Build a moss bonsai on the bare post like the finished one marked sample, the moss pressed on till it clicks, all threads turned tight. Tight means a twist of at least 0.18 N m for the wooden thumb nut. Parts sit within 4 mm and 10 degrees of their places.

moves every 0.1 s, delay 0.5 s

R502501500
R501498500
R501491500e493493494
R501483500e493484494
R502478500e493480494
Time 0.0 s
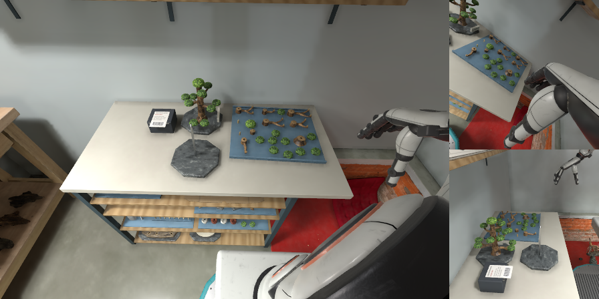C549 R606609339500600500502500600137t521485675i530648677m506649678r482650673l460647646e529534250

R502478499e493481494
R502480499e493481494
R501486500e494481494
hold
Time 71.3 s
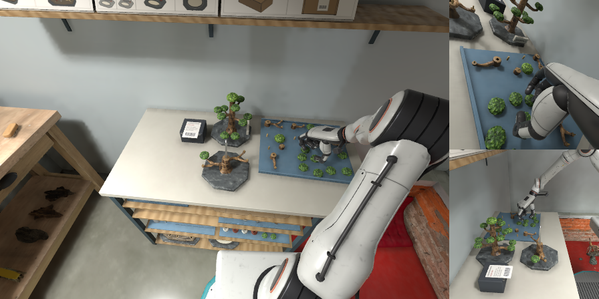C549 R598684401499600500444500583029t522531657i523602658m509561605r486557594l470556584e576557309

R493504503
R488511506
R488518505
R491521504
R494519502
R499513500
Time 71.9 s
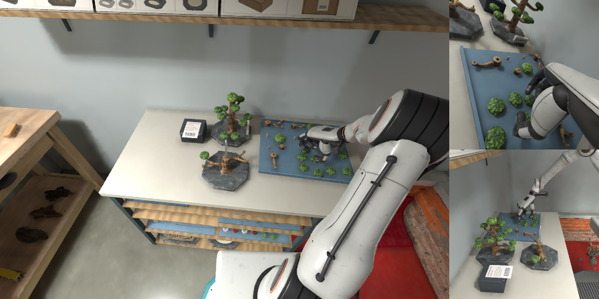C549 R597685402500600500444500583029t522531657i523602658m509561605r486557594l470556584e576557310

R500507499
R500505499
R500504498
R500504498
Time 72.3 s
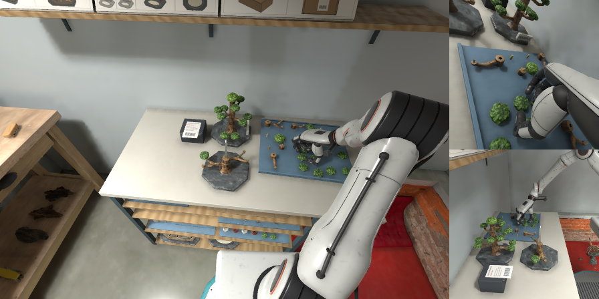C549 R593694404500600500444500583029t522531657i523602658m509561605r486557594l470556584e576561314

Rt501499500
Ri500501501
Rt501502498i500498499
Rt501505498i501496499
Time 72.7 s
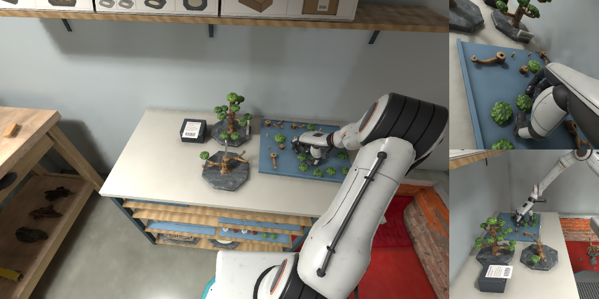C549 R593696404499600501444499583029t522531656i523602657m509561605r486557594l470556584e577562315

Rt501505499
Ri501495500
Rt500505500i500496501
Rt500501500i500500501
Rt500502499i500499500m500500498r500500498l500500499
Rt500503499i500498499m500499495r500500496l501500496
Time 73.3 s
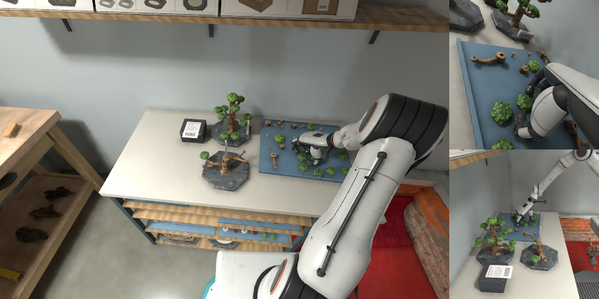C549 R593696404499600501444499583025t523534654i524599656m509561605r486557594l470556584e577562315

Ri500497499r500500496
Rm500500495r500500496l501501496
Rm500500495r500500496l501501496
Rt501503499r500501496
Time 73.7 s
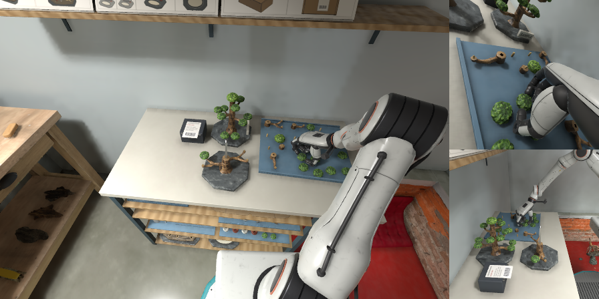C549 R593696404499600501444499583022t524536655i524598656m509561605r486557593l470556584e577562315

Rm500500496r500501496l500501497
R499499497t501504499i501496500m500501497r500501496l500501497
R498488494t501506498i501494499m500501497
R495476489499499498500t500507498m500501497r499501497l500501497
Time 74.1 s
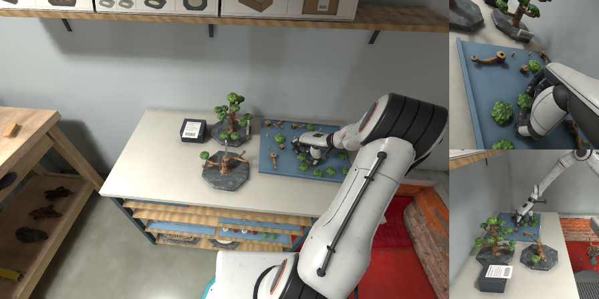C549 R593696404499600501444499583021t523537654i524597655m509561598r486557588l470557579e577562315

R488470476499498494500i501493498m500501497
R479472462498497491500m500501497r500502498l500501498
R474475454498496489500m500502498r500502498l500501499
R471478451497495488500m500501498
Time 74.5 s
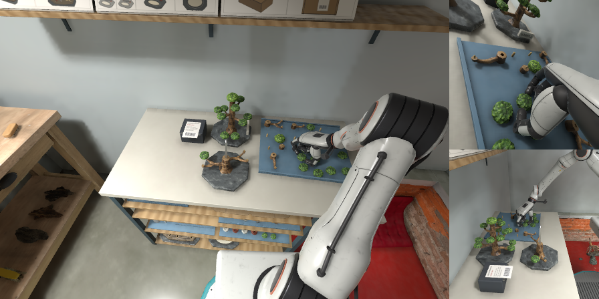C549 R593695403499600500444500583021t524537654i524597656m509562594r486558583l470558575e576561314

R465481452497495489500
R456482453497494490500
R447485459497494491500
R443490468497495493500
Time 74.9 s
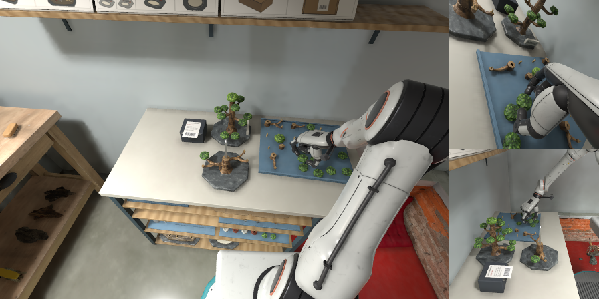C549 R586683388512599500441507581021t523538654i524597656m509563590r486560581l469559573e565546300

R439495477497495495500
R435498483498494497500
R435499488499495499500
R437499490499496501500
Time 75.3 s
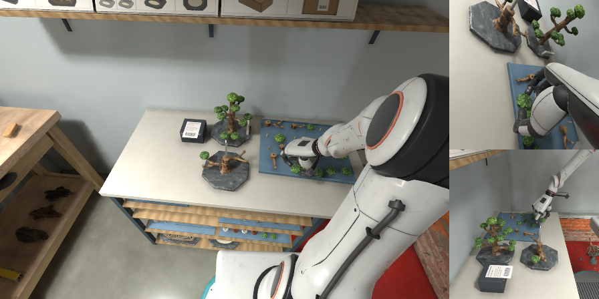C549 R569675369528596500438519576021t523538654i524597656m509564589r486560580l469559572e549535279

R436499490499496503500
R437499491500496505500
R438499493500496507500
R437498497499497508500
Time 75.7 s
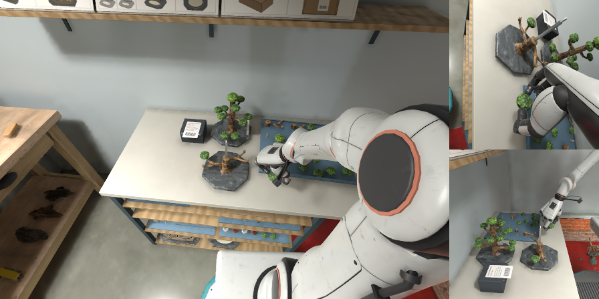C549 R543674360535594500434524571021t523538654i524597656m509564589r486560580l469559572e541532267

R441498507499497510500
R447498517499497511500
R454497527499497512500
R459496536500497512500
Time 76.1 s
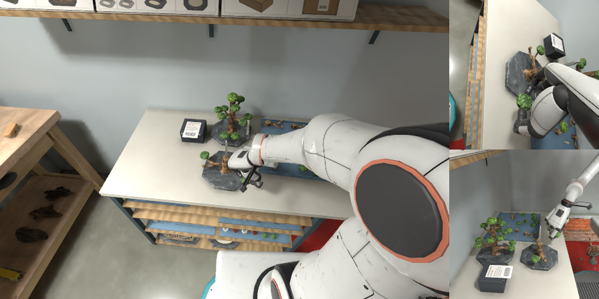C549 R516674356531595502429522567021t523538654i524597656m509564589r486560580l469559572e539532266

R465497543500497513500
R472497544499498513500
R480497539500498511500
R486497531500498509500
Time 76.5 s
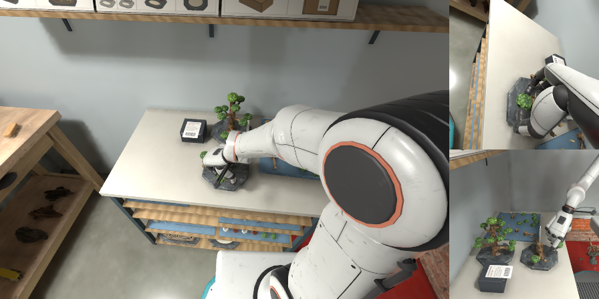C549 R492674362520598501424514563021t523538654i524597656m509564589r486560580l469559572e535534276

R493497517501499506500t502507499r499501499
hold
hold
hold
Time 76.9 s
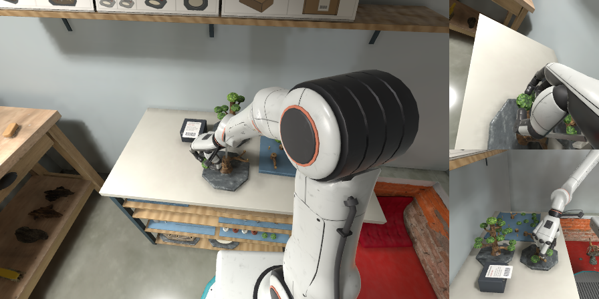C549 R478674380505600500420504559021t523538654i524597656m509564589r486560580l469559572e530539292

hold
hold
R502499499500500501500
hold
